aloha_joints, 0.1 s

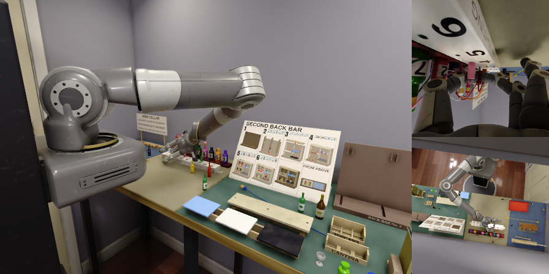R joints 35 85 62 105 -67 11 -123, 618 328 909, 22 77 -60, -96 27 0, 4, tips 0 -17 159, 30 94 176, 0 11 161, -30 94 177. Torso joints 860. Base. Camera -106 -501 1275, 73 64 -25, 66 -75 1
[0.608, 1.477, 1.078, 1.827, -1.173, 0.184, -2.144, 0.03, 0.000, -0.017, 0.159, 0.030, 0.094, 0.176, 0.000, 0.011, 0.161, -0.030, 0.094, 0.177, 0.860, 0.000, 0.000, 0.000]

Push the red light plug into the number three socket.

[0.605, 1.486, 1.071, 1.821, -1.175, 0.185, -2.148, 0.00, 0.000, -0.001, 0.150, 0.030, 0.094, 0.176, 0.000, -0.013, 0.145, -0.030, 0.093, 0.177, 0.860, 0.000, 0.000, 0.000]
